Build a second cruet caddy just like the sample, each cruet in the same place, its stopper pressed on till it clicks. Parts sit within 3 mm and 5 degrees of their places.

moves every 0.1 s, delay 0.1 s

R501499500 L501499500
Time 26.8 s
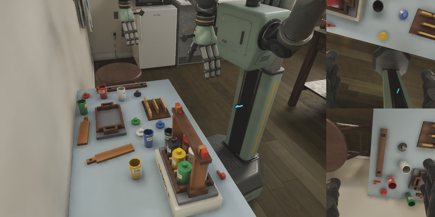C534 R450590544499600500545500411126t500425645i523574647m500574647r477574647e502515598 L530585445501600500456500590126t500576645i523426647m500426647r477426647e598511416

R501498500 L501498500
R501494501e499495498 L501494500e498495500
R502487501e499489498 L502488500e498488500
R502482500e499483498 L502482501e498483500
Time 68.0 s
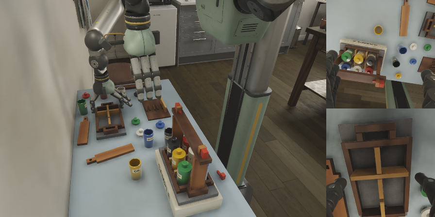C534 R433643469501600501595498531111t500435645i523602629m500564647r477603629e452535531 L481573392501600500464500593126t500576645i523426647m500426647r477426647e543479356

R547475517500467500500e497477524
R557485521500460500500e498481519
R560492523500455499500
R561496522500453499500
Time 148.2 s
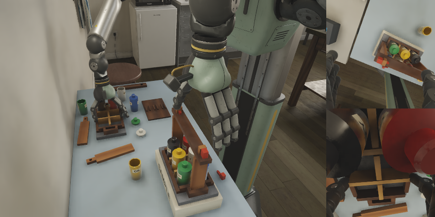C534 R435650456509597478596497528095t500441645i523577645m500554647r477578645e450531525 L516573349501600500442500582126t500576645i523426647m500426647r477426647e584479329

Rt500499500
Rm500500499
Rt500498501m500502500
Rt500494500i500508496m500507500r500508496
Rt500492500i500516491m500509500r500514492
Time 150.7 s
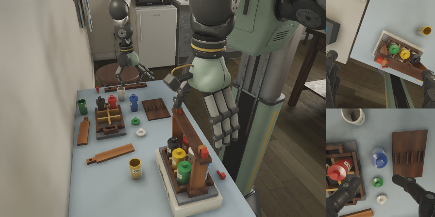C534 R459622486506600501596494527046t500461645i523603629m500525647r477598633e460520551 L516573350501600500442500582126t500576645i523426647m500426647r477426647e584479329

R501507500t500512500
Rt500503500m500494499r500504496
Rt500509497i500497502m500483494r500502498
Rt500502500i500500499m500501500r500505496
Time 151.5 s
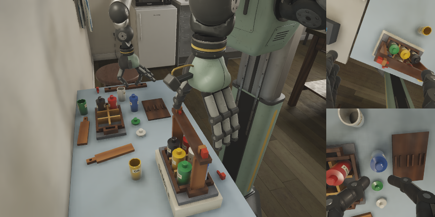C534 R459625486506600501596494527029t500474644i523603629m500521646r477602630e459520550 L516573350501600500442500582126t500576645i523426647m500426647r477426647e584479329

hold
hold
R501502501
R502512501
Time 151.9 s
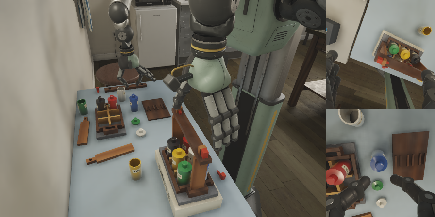C534 R459625486506600501596494527031t500475645i523603629m500523646r477602629e459521550 L516573349501600500442500582126t500576645i523426647m500426647r477426647e584479329

R503523500
R502526500
R501524500t500502500m500499500
R501518501t500505500m500495500e498511495
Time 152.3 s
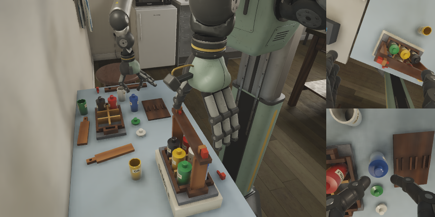C534 R459634486506600502596494527031t500475645i523603629m500523646r477602629e457525547 L516573349501600500442500582126t500576645i523426647m500426647r477426647e584479329

R502511501t500508500m500492500e499508498
R501505500t500511500m500489500e499504498
R501501500t500503499m500496499e499501498
Rt500510496i500496503m500485494r500498502e500501500
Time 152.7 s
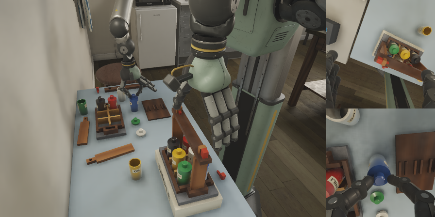C534 R459639486506600502596494527016t500482645i523603629m500515647r477602629e457527547 L516573350501600500442500582126t500576645i523426647m500426647r477426647e584479329

Rt500517492i500494505m500474487r500495504
Rt500522489i500494505m500468482r500493506
Rt500521490i500494505m500470483r500494505
Rt500521490i500494505r500494505
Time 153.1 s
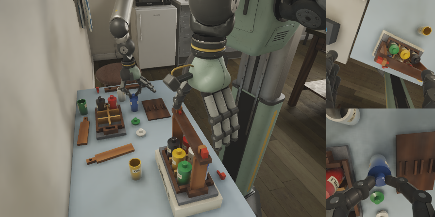C534 R459639486506600501596494527012t500484644i523597634m500513645r477597634e458527547 L516573350501600500442500582126t500576645i523426647m500426647r477426647e584479329

R501498500i500493505r500493505
R501493500i500493504
R501486499i500494504
R502477491i500494504r500496502
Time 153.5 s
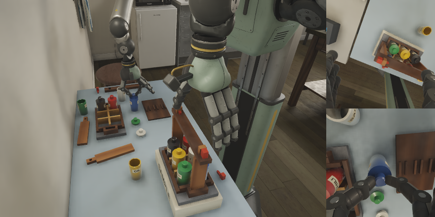C534 R460636486506600501596494527012t500484644i523588640m500513645r477590639e458526548 L516573350501600500442500582126t500576645i523426647m500426647r477426647e584479329

R503469479i500493504r500496502
R505470463i500497502m500470483r500496503
R503476452i500499500r500495503
R493480449i500499500r500496502e481486450
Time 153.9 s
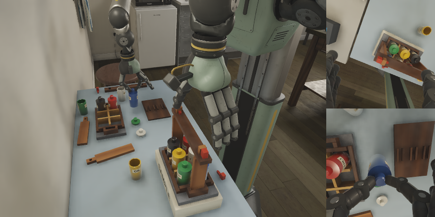C534 R461626475505600501596494527012t500484644i523584643m500513645r477586642e453522536 L516573350501600500442501582126t500576645i523426647m500426647r477426647e584479329

R480481451i500499500r500501499
R468483459i500497501r500500499
R463488468i500496502r500498501
R470499480
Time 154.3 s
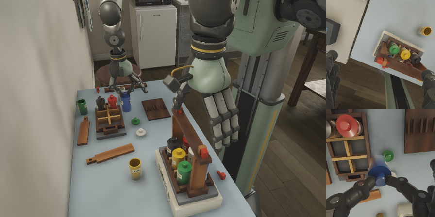C534 R450619455506600502596494527011t500484644i523581644m500513645r477583643e448518519 L516573349501600500442500582126t500576645i523426647m500426647r477426647e584479329

R481510490i500497501r500496502
R491514496
R498513499
R501507501
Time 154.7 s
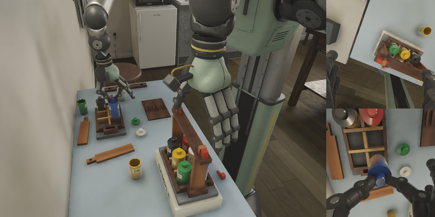C534 R443623450506600502596494527011t500484644i523577645m500513645r477579645e447520515 L516573349501600500442500582126t500576645i523426647m500426647r477426647e584479329

Rr500498500
hold
hold
R501500500
R501503500
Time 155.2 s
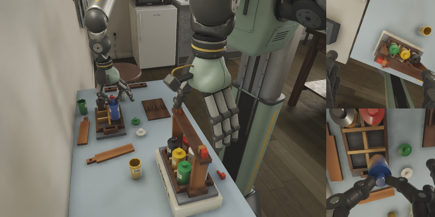C534 R443624450506600501596494527011t500484644i523577645m500513645r477577645e447521515 L516573349501600500442500582126t500576645i523426647m500426647r477426647e584479329

R501505501501500500500
R501505501
R501504500
R501504500
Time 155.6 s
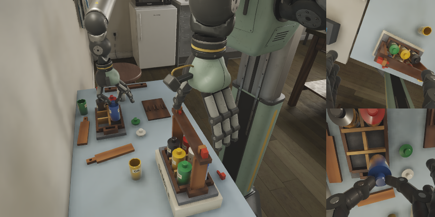C534 R443627450506600502596494527011t500484644i523577645m500513645r477577645e447522513 L516573349501600500442500582126t500576645i523426647m500426647r477426647e584479329

R501505501
R501505501
R501504501
R501504500
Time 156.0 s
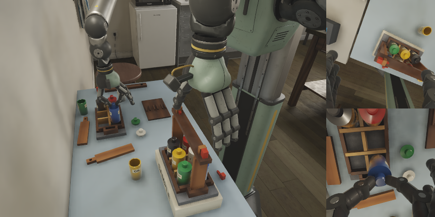C534 R443629450506600502596494527011t500484644i523577645m500513645r477577645e447524513 L516573349501600500442500582126t500576645i523426647m500426647r477426647e584479329

R501505500
R501505501
R501505501
R501504501
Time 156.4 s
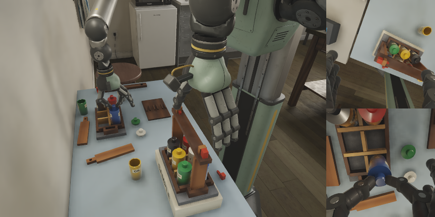C534 R443632450506600502596494527011t500484644i523577645m500513645r477577645e447525512 L516573349501600500442500582126t500576645i523426647m500426647r477426647e584479329

R501504501
R501504501
R501505501
R501505501
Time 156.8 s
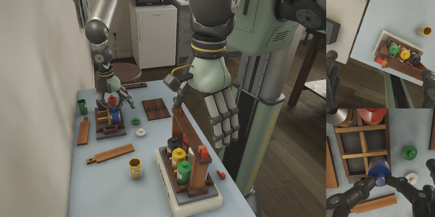C534 R443634450506600502596494527011t500484644i523577645m500513645r477577645e447526512 L516573349501600500442500582126t500576645i523426647m500426647r477426647e584479329

hold
R501500500
hold
hold
Rt500517493m500475488
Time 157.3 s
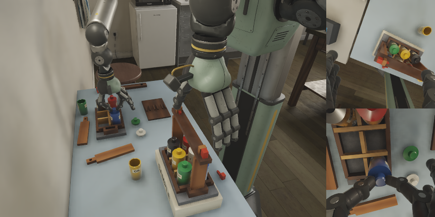C534 R443635450506600502596494527013t500483644i523577645m500514646r477577645e447527512 L516573349501600500442500582126t500576645i523426647m500426647r477426647e584479329

Rt500507498m500490497
Rt500499500m500500501
Rm500501500
R501500501
Rt500499500m500500499
Rt500498500i500503499m500502500r500503499
Rm500502500
hold
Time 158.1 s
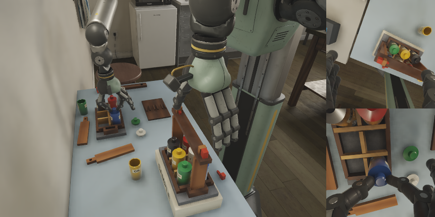C534 R443635450506600502596494527019t500481644i523580644m500517646r477579644e447527512 L516573349501600500442500582126t500576645i523426647m500426647r477426647e584479329

hold
hold
R501491500t500497500i500509495m500503500r500509495e500494499
R502482500t500496500i500514492m500505500r500514492e499489500
R507473498500498500500i500514492r500514492e499484501
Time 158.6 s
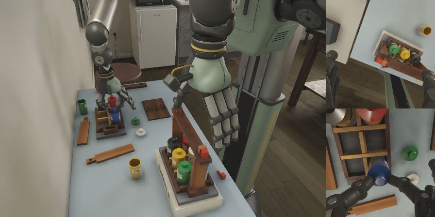C534 R443632450506600502596494526022t500479644i523584642m500519646r477584642e447524512 L516573349501600500442500582126t500576645i523426647m500426647r477426647e584479329

R516470495500496500500t500498501i500513491r500512492
R532479489500494500500t500497501i500509493m500502501r500510493
R548495483500493500500i500506495r500507494
R553513481500492500500i500504497m500501500
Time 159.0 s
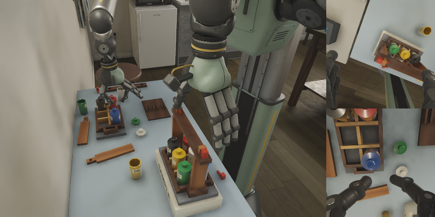C534 R453623447505600502594494533029t500476645i523600632m500523647r477599632e447521509 L516573350501600500442500582126t500576645i523426647m500426647r477426647e584479329

R549525482500491500500r500502498
R534531488499493500500
R519532494499496500500i500502498e502520481
R507526499500498500500e502515488
